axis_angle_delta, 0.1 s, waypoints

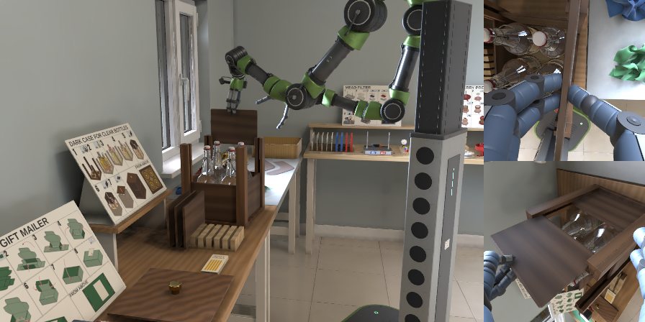R 616 92 1179, 49 59 -64, -54 -36 -76, 126, tips 0 -75 145, 12 74 146, -12 74 146. L 686 261 1209, 11 16 -98, 41 -91 -10, 1, tips 0 10 144, 12 -9 146, -12 -8 147. Base. Camera -715 1707 1414, 67 -71 -21, -73 -68 -1

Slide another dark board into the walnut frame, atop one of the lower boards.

right position: 0.0 0.0 0.0; thumb: 0.0 0.0 0.0; index: 0.0 0.0 0.0; middle: 0.0 0.0 0.0
left position: -0.1 0.0 -5.8; rotation: 0.23 -0.94 -0.25 0.3; gripper: 0.0; thumb: 0.0 -2.6 -1.5; index: 0.0 2.3 -1.3; middle: 0.0 2.5 -1.3
base: 0.0 0.0 0.0
